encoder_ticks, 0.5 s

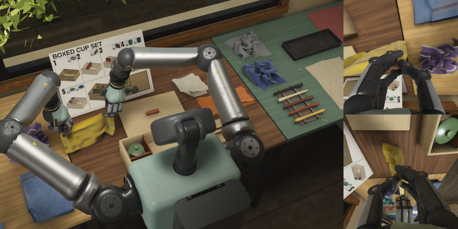R joints 112 9 -103 83 -67 28 -10, 546 74 181, -3 27 -96, -100 -2 2, 0, tips 0 -8 145, 23 -4 145, 0 8 148, -23 3 146. L joints 127 41 -129 98 -69 30 36, 551 267 158, -2 -11 -99, 29 95 -11, 0, tips 0 2 144, 23 -4 145, 0 -15 148, -23 3 145. Torso joints 613. Base. Camera -522 378 1554, 55 -30 -78, -42 -91 5
3324,2147,881,2996,1284,2362,1930,0,0,-8,145,23,-4,145,0,8,148,-23,3,146,3497,2514,577,3162,1266,2386,2462,0,0,2,144,23,-4,145,0,-15,148,-23,3,145,613,0,0,2048

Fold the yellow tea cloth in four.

3300,2156,887,3075,1284,2306,1990,0,0,1,141,23,-4,145,0,-1,145,-23,1,144,3480,2564,581,3252,1283,2326,2506,0,0,-3,142,23,-3,145,0,-6,145,-23,4,145,613,0,0,2048
